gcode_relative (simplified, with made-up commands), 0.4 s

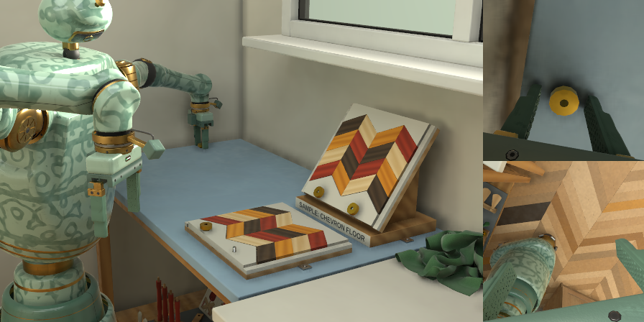R 416 -382 216, 0 0 -100, 0 -100 0, 110. L 122 805 14, 2 0 -100, 74 -68 2, 48. Base. Camera 925 -1315 628, -28 92 -29, 96 29 0

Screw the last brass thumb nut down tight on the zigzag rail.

T2 G91 G1 X0.2 Y0.2 Z-0.5 A0.0 B0.0 C0.0 S19.3
